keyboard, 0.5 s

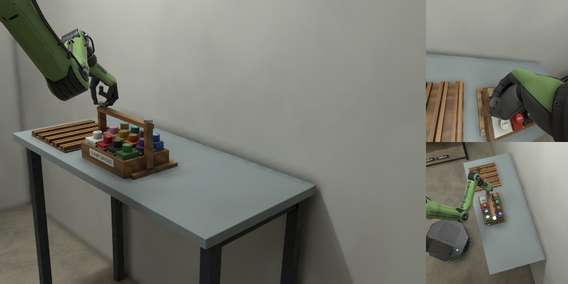R -368 375 1523, -18 98 11, 97 16 17, 20, tips 15 27 125, 23 62 125, 6 63 124, -10 40 60. Base. Camera 557, 1 32 95, 100 -4 0

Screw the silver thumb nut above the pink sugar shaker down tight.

> w1 i1 q25 l7 z10 thumb -2 -18 2 index 1 10 1 middle 0 11 1 ring 0 0 2
